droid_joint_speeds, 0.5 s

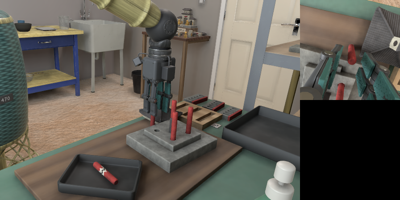R joints 135 3 50 91 -39 -64 78, 706 145 93, 0 0 -100, 33 94 0, 36. Torso joints 515. Camera 1028 -505 387, -44 83 -36, 87 48 5

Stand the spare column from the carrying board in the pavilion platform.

[0.00, 0.00, 0.00, 0.00, 0.00, 0.00, 0.00, 1.00, 0.000]
